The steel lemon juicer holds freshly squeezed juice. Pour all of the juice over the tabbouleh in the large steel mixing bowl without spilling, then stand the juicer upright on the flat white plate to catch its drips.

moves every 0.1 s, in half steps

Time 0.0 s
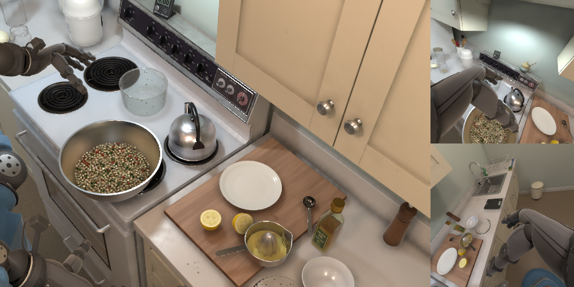C547 R460713365540561568565534432096t517487622i529606624m506607625r482607621e429703279 L432700491574567501505497400096t517513622i529394624m506393625r482393621e344706506

R496498498 L496498498r500501500
L504498500503502499500t500495502i499506501m500506500r501506500
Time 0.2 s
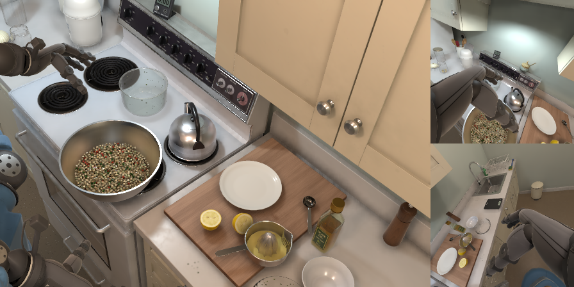C547 R460713365540562568565534432096t517487622i529606624m506607625r482607621e429703279 L432700491574567501505497400096t517513622i529394624m506393625r482394621e344706506

L514498503504506497500t500489502i499511501m500512500r501512500
L533498511509514496500i499511501m500512500r501512500
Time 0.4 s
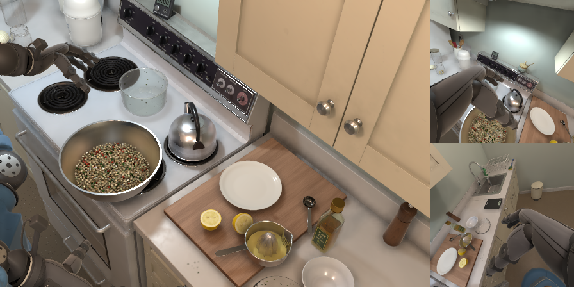C547 R460713365540562568565534432096t517487622i529606624m506607625r482607621e429703279 L434700491575567500501499400087t517505624i528403625m506401625r483402621e345706507

L554498517516524495500t500489500i499512500m500512500r501512500
L576498524527532492500t500490500i499512500m500512500r501512500
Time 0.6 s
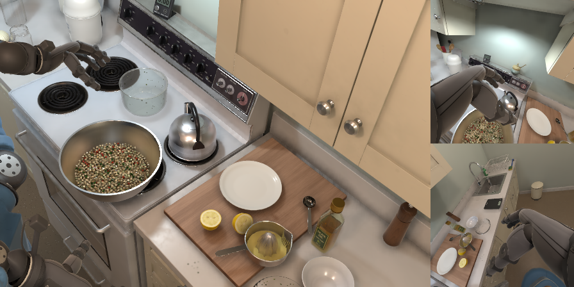C547 R460713365540562568565534432096t517487622i529606624m506607625r482607621e429703278 L442700494576565497491507401074t517499624i528409625m506408625r483409621e349709510

L591498530537540486500t500490500i499511500m500512500r501512500
L595498530545542483500t500488500i499511500m500512500r501512500
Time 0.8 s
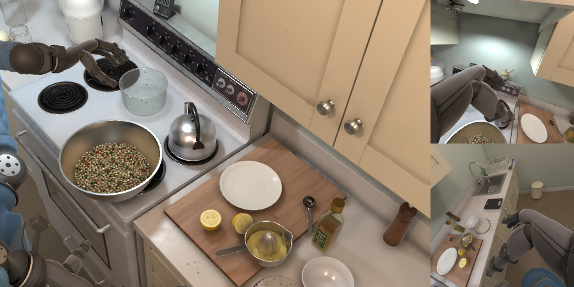C547 R460713365540562568565534432096t517487622i529606624m506607625r482607621e429703279 L453700497579562495476522406061t517493624i527416625m506416625r484416621e356716516

L590496527550538481500t500489500i499512500m500512500r501512500e551574540
L580494520555534481500t500490500i499512500m500512500r501512500e527560526
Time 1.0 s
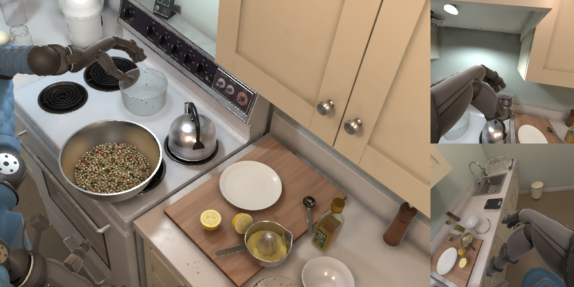C547 R461713365540562568565534432096t517487622i529606624m506607625r482607621e429703279 L463700501582558495465542416046t517486624i526424625m506423625r485424621e362724521

L568494513558532481500t500491500i499512500m500512500r501512500e508542511
L560496507560528480500t500491500i499506500m500507500r500505500
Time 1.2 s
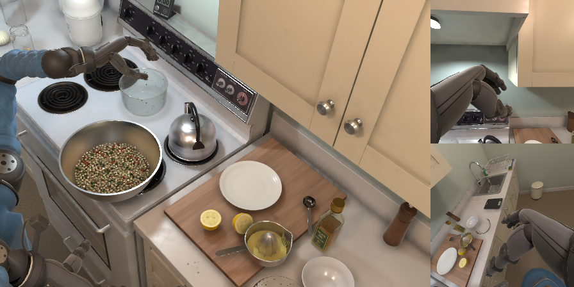C547 R460713365540562568565534432096t517487622i529606624m506607625r482607621e429703278 L471699502585553497459562433034t517481624i526431625m506430625r485431621e363729522

L554500501560526480500t500490500i499506500m500505500r500505500
L549504492561524483500t500498499i500503499r500503500
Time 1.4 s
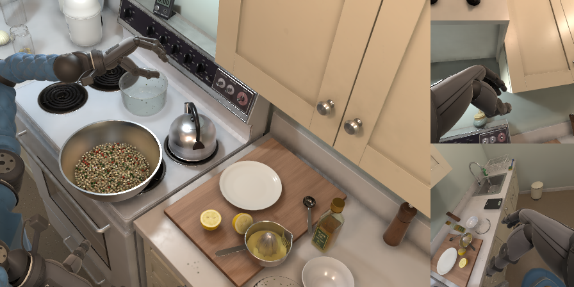C547 R460713365540562568565534432096t517487622i529606624m506607625r482607621e429703278 L477699502588547501459578453026t517476624i525433625m506433625r486432621e362731523

L545508483561522483500t501490497i499509498m500506499
L541514474561520483500t500496500i500501500m500502500
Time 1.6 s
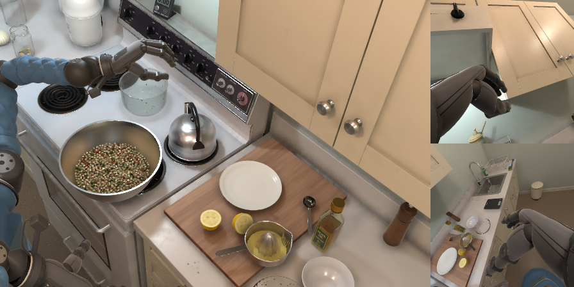C547 R460713365540562568565534432096t517487622i529606624m506607625r482607621e429703279 L483701500591541504461589477019t518472622i525438624m506435624r486434621e363733523

L538518466563520483500t500493499i500503499m500501499
L538524459565520484500t500488498i500505499m500502499
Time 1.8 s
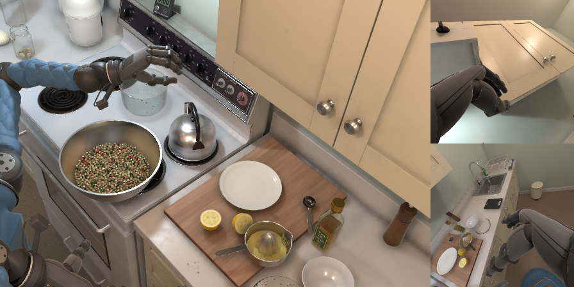C547 R460713365540562568565534432096t517487622i529606624m506607625r482607621e429703279 L487703496594535506465594502016t517469623i525438624m506436624r486435621e366735524

L535530451564520486500t500502500i500499500m500499500
L533534445564520486500t500504501i500496501m500499501
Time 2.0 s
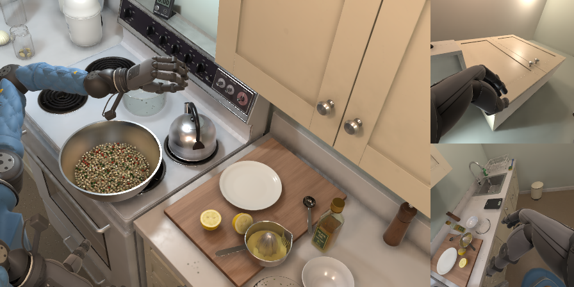C547 R460713365540562568565534432096t517487622i529606624m506607625r482607621e429703279 L492707491596528506471592528012t517466622i525439624m506436624r486435621e370737525

L532538440564520486500
L530544434563520488500
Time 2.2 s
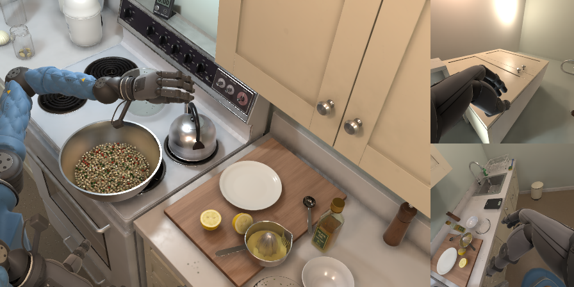C547 R460713365540562568565534432096t517487622i529606624m506607625r482607621e429703279 L495712484597522505479583552019t517471623i525436624m506435625r486435621e375740526

L526550433562520490500
L523554431562520490500
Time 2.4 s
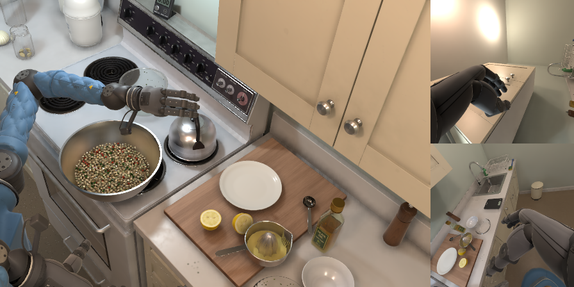C547 R460713365540562568565534432096t517487622i529606624m506607625r482607621e429703279 L499718477598517502486569571020t517471623i525435624m506435625r486435621e380742526

L523558431564520491500
L520562432564522491500
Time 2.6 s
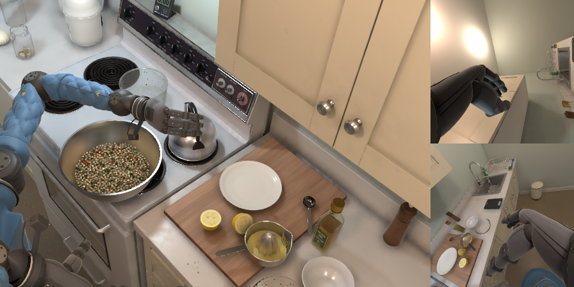C547 R460713365540562568565534432096t517487622i529606624m506607625r482607621e429703279 L502725469599514498495549587020t517471623i525435624m506435625r486435621e385743526

L517568434563524492500
L517570439563524492500
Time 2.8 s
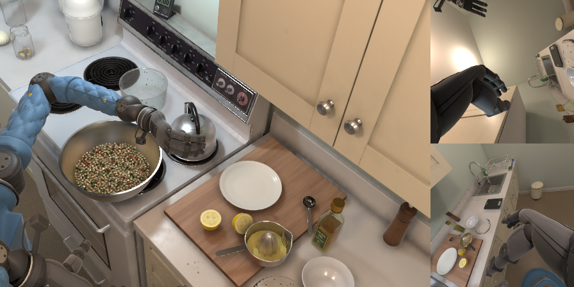C547 R460713365540562568565534432096t517487622i529606624m506607625r482607621e429703279 L504733462599512492505527596020t517471623i525435624m506435625r486435621e390744526

L515574442563522492500
Re502502501 L512574447563522492500e551498489
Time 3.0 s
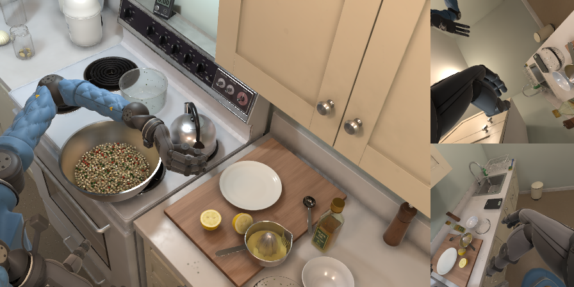C547 R460713365540562568565534432096t517487622i529606624m506607625r482607621e429703279 L506742455598511486513503599020t517471623i525435624m506435625r486435621e396745525

L510574451562522494500
L511568458563522492500
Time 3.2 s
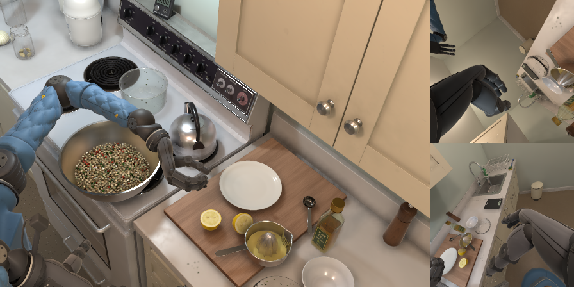C547 R460713365540562568565533432096t517487622i529606624m506607625r482607621e429703279 L507750450597513481522478595020t517471623i525435624m506435625r486435621e402744524

L511574463564522495500
L511570467563522492500
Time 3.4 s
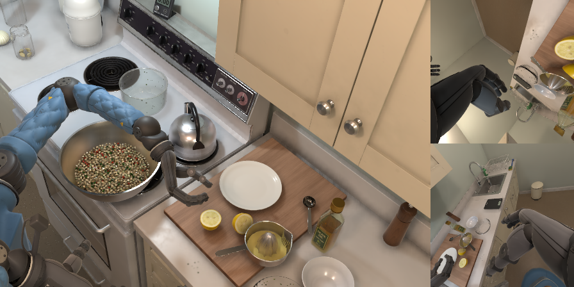C547 R460713365540562568565533432096t517487622i529606624m506607625r482607621e429703279 L509758446596516476529455585020t517471623i525435624m506435625r486435621e407744522

L510566473563522492500
L509562478563522492500
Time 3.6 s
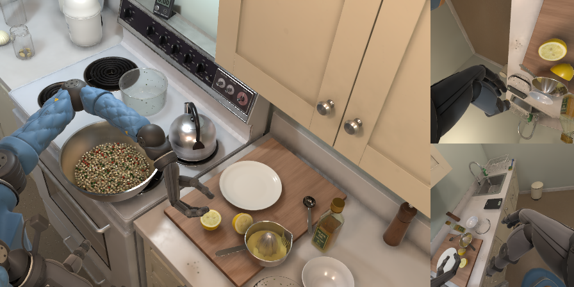C547 R460713365540562568565534432096t517487622i529606624m506607625r482607621e429703279 L510766443594519471534435568020t517471623i525435624m506435625r486435621e413744520

L512558481563522492500e555488473
L516552483563522492500e553486472
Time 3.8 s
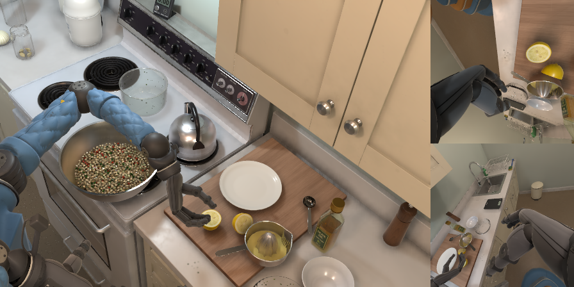C547 R460713365540562568565534432096t517487622i529606624m506607625r482607621e429703279 L512773442592523468537420548020t517471623i525435624m506435625r486435621e419743517

L516546486562522490500e553484467
L514538487557520490500
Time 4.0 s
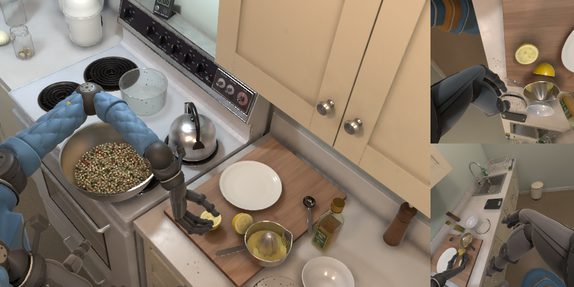C547 R460713365540562568565534432096t517487622i529606624m506607625r482607621e429703279 L514779440590527466536410524020t517471623i525435624m506435625r486435621e424741513

L513528489550516490500
L510520489540512492500
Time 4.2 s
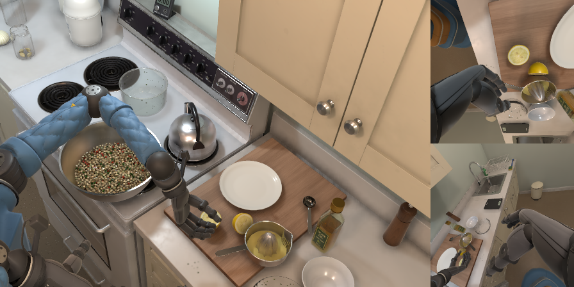C547 R460713365540562568565534432096t517487622i529606624m506607625r482607621e429702279 L515782439589530466534406505020t517471623i525435624m506435625r486435621e429740510

L509512491531510493500
L506508492523508494500
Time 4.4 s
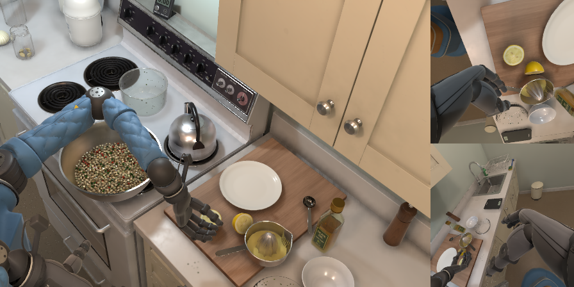C547 R460713365540562568565534432096t517487622i529606624m506607625r482607621e429703279 L517783438589532466532405494020t517471623i525435624m506435625r486435621e432739508

L502502492515506497500
L498500495508504497500
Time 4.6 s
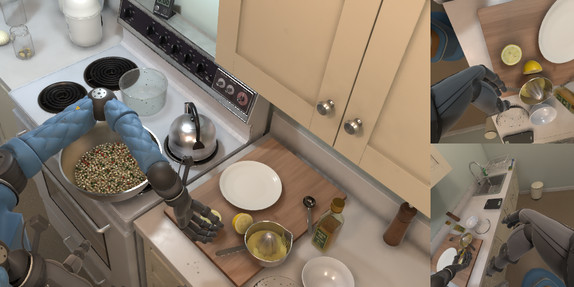C547 R460713365540562568565534432096t517487622i529606624m506607625r482607621e429703279 L517784438588533466531405489020t517471623i525435624m506435625r486435621e434739506

L498498499
hold
hold
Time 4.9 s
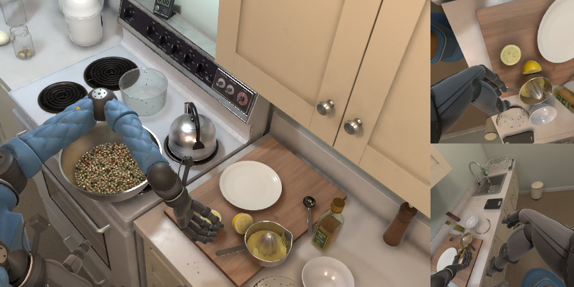C547 R460713365540562568565534432096t517487622i529606624m506607625r482607621e429703279 L517784438588532466530405488020t517471623i525435624m506435625r486435621e434739506

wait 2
L496496498
hold
L496494498
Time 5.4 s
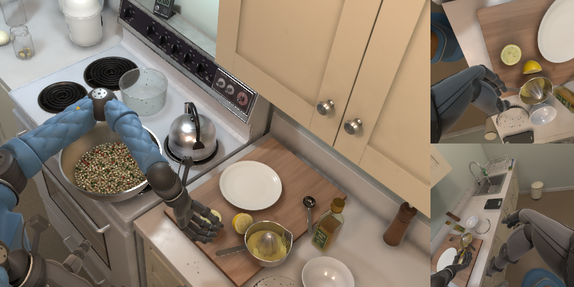C547 R460713365540562568565534432096t517487622i529606624m506607625r482607621e429703279 L517784438588532466530405488020t517471623i525435624m506435625r486435621e434739506

hold
hold
L497500501
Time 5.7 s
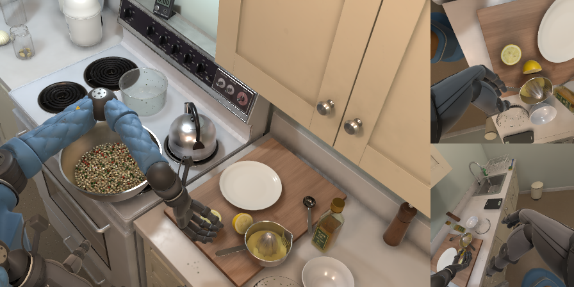C547 R460713365540562568565534432096t517487622i529606624m506607625r482607621e429703279 L517783438588532466530405488020t517471623i525435624m506435625r486435621e434739506

L497506501
L496516498
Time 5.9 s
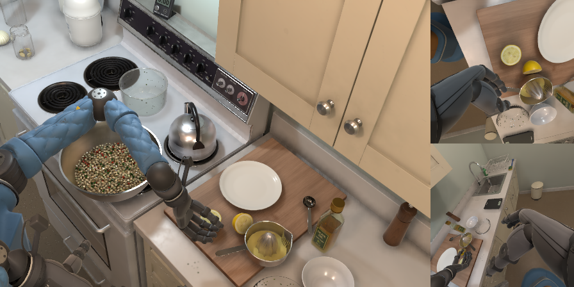C547 R460713365540562568565534432096t517487622i529606624m506607625r482607621e429703279 L517784438588532466530405488020t517471623i525435624m506435625r486435621e434739506

L496532498500498500500
L497548501
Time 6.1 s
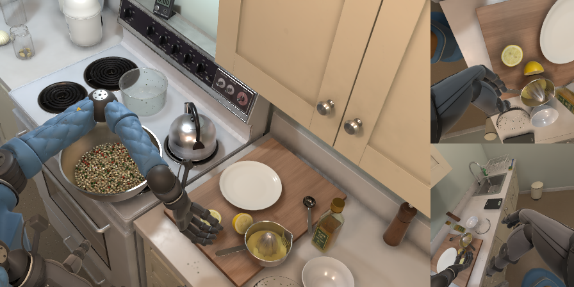C547 R460713365540562568565534432096t517487622i529606624m506607625r482607621e429703279 L517788438588532466530405488020t517471623i525435624m506435625r486435621e434741506

L499556502500498500500
L502558501e512520490
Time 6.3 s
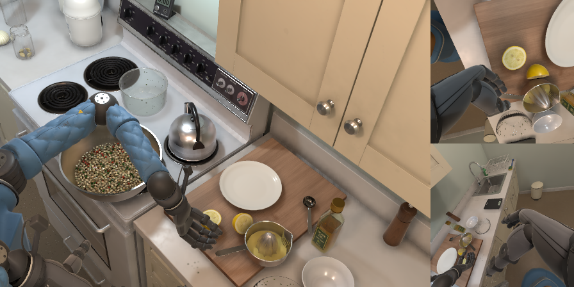C547 R460713365540562568565534432096t517487622i529606624m506607625r482607621e429703279 L517794438589532467530405488020t517471623i525435624m506435625r486435621e435743506

L512548495
L526532489
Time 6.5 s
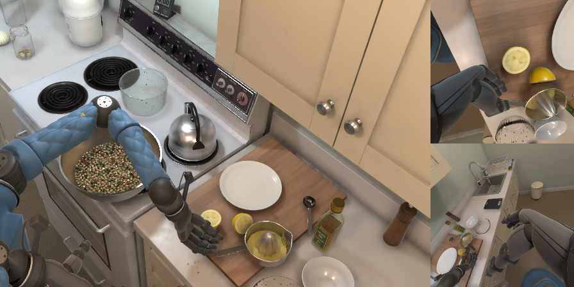C547 R460714365540562568565534432096t517487622i529606624m506607625r482607621e429703279 L518800438589532467530405489020t517471623i525435624m506435625r486435621e436745505

L533514485
L533502484
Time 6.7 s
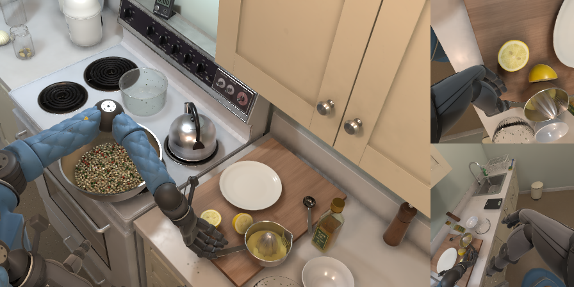C547 R460713365540562568565534432096t517487622i529606624m506607625r482607621e429703279 L522803436589532467530405489020t517471623i525435624m506435625r486435621e439746502

L530496486
L523496490
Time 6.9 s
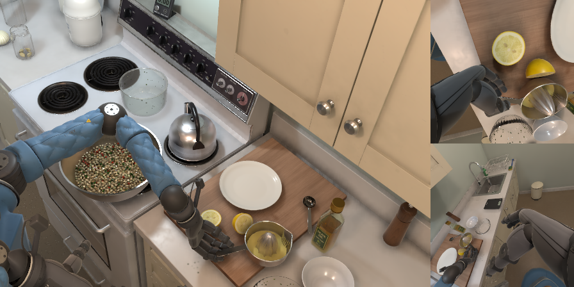C547 R460713365540562568565534432096t517487622i529606624m506607625r482607621e429703279 L526803435589533467530405489020t517471623i525435624m506435625r486435621e441746499

L515496492
L509498496
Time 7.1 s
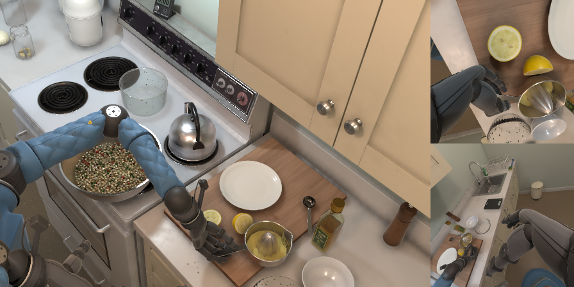C547 R460713365540562568565534432096t517487622i529606624m506607625r482607621e429703279 L528803434589533467530405488020t517471623i525435624m506435625r486435621e443747498

L504498497
hold
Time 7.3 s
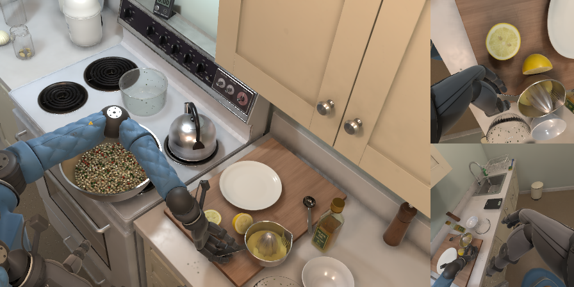C547 R460713365540562568565534432096t517487622i529606624m506607625r482607621e429703279 L529803434589533467530405489020t517471623i525435624m506435625r486435621e443747497

hold
L498498499497500496500t500498500i500502500m500503500r500503500
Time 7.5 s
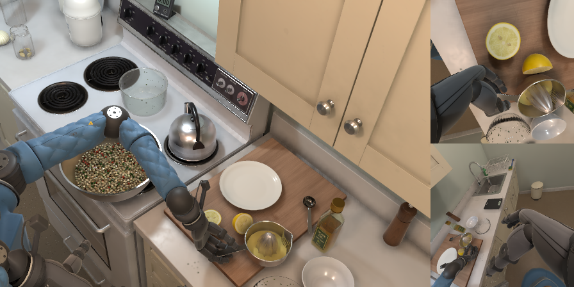C547 R460713365540562568565534432096t517487622i529606624m506607625r482607621e429703279 L529803434589533467530405489020t517471623i525435624m506435625r486435621e443747497

L497498501496498491500t500496500i500504500m500505500r500505500
L497500501494498486500m500505500r500505500
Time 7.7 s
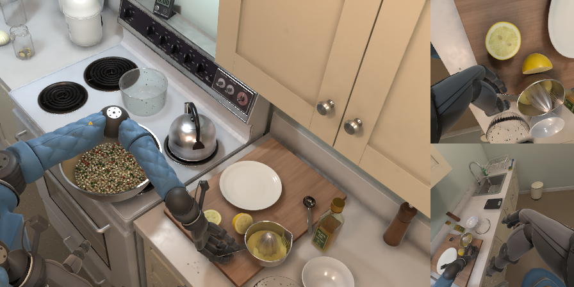C547 R460713365540562568565534432096t517487622i529606624m506607625r482607621e429703279 L529803434590529467528404490016t517470623i525437624m506437625r486437621e442748498

L498502499492500480500t500496500i500504500m500505500r500505500
L496502498492500477500t499497500i500504500m500505500r500505500
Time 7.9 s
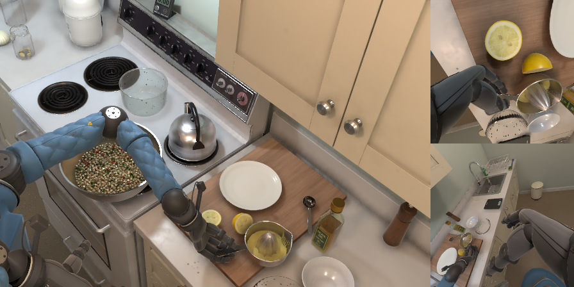C547 R460713365540562568565534432096t517487622i529606624m506607625r482607621e429703279 L529803434592522467521402493011t517467623i525439624m506440625r486440621e441750500

L498502499493500478500t499497500i500504500m500505500r500505500
L496500498493502483500t500497500i500504500m500506499r501506500e493512505
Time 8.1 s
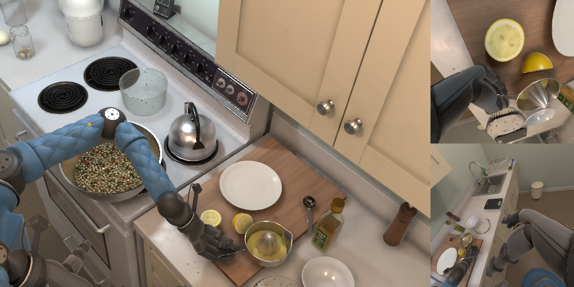C547 R460713365540562568565534432096t517487622i529606624m506607625r482607621e429703279 L529803434593513466512401496007t517466623i525442625m506443625r487443621e439753501

L496498498496502486500t500496500i500505500m500501499r500506500
L498492499498500490500t500496500i500505500
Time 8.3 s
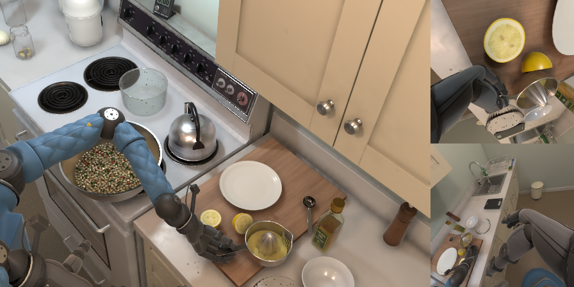C547 R460713365540562568565534432096t517487622i529606624m506607625r482607621e429703279 L529803434593507465507400497003t517464623i524444625m506445625r487447621e438753502

L498492499500500491500t500496500i500505500
L497490501502500488500t501500500i500501500
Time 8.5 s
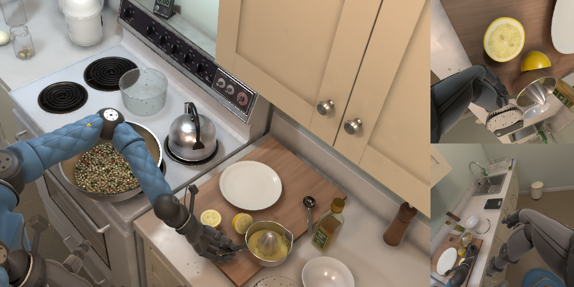C547 R460713365540562568565534432096t517487622i529606624m506607625r482607621e429703279 L529802433594504465504400497001t517462624i524445625m506444624r487449621e438754502

L497490501503500486500t501491496i500506497m500503499r500502500
L496488498504500484500t502481492i499512494m500506498
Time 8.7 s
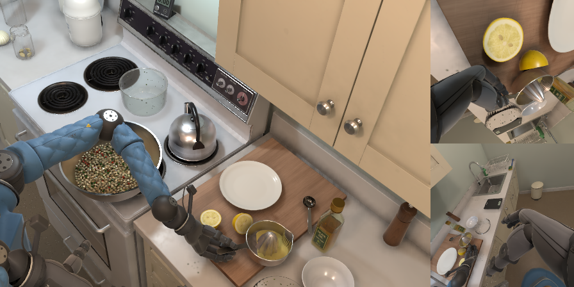C547 R460713365540562568565534432096t517487622i529606624m506607625r482607621e429703279 L529802434594500465499400496001t517462623i524445625m506444624r487449621e437756503

L496486498504500480500t503474489i499516493m500508497
L498482499503500481500t503476490i499516493m500506497
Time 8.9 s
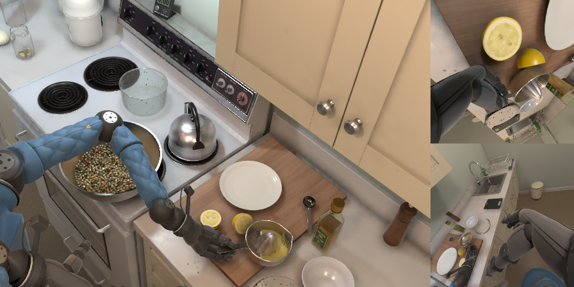C547 R460713365540562568565534432096t517487622i529606624m506607625r482607621e429703279 L529800433594494465491401495000t517460623i524445625m506446624r487450621e436758503

L497476496504500484500e490530502
L496464498503500486500i499517492e482548504
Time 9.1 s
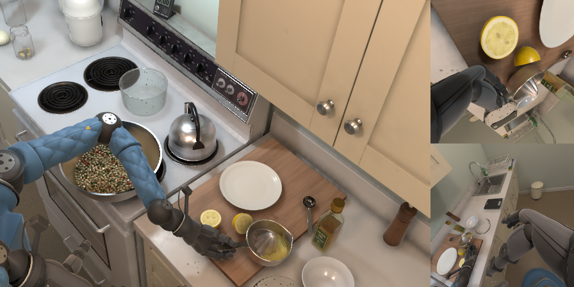C547 R460713365540562568565534432096t517487622i529606624m506607625r482607621e429703279 L529798433593489465486401494000t517460623i524445625m506446623r487451621e435760503

L495440504e485520508
L495414506e494476511
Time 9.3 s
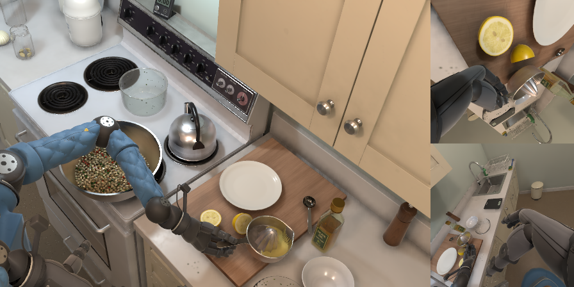C547 R460713365540562568565534432096t517487622i529606624m506607625r482607621e429703279 L529792434593487465483402493000t517460623i524445625m506446623r487451621e433763504

L490400506502502496500
L485402510501504498500
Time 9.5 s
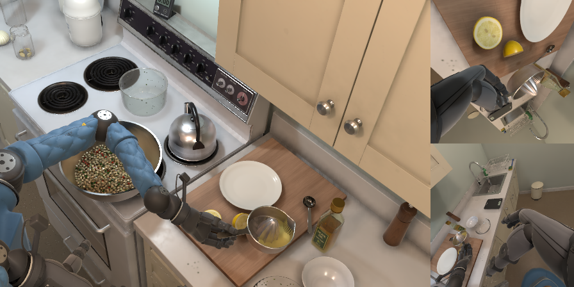C547 R460713365540562568565534432096t517487622i529606624m506607625r482607621e429702279 L528782435592486465482402493000t517460623i524445625m506446623r487451621e433758506

L477406517499504497500
L467410523499506497500
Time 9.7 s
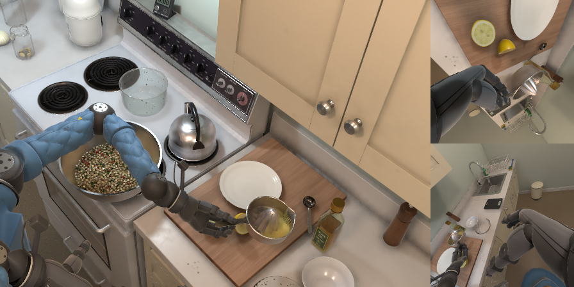C547 R460713365540562568565534432096t517487622i529606624m506607625r482607621e429702279 L526771436592486463482402494000t517460623i524445625m506446623r487451621e430754509

L455420533501508498500
L447428540501508498500
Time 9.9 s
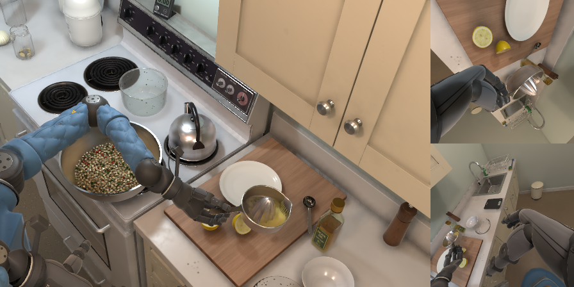C547 R460713365540562568565534432096t517487622i529606624m506607625r482607621e429703279 L521763440591486460482402494000t517460623i524445625m506446623r487451621e425750513

L439442547501510498500
L433454550501512498500
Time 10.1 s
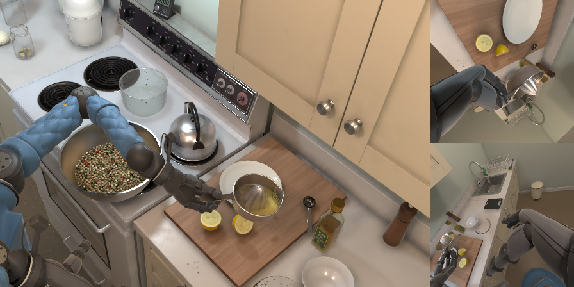C547 R460713365540562568565534432096t517487622i529606624m506607625r482607621e429703279 L515756445589486457482402494000t517460623i524445625m506446623r487451621e417747518

L428466555500512500500
L425472556498514499500
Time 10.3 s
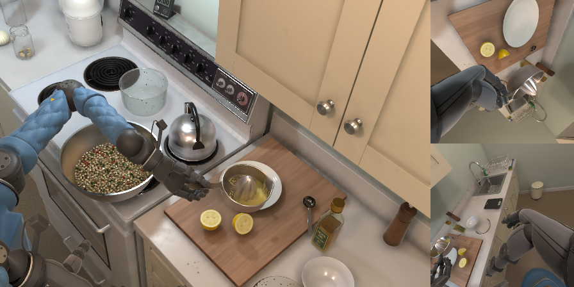C547 R460713365540562568565534432096t517487622i529606624m506607625r482607621e429703278 L507753451587486453482402495000t517460623i524445625m506446623r487451621e406745522

L425480557499514497500
L425486557501514498500
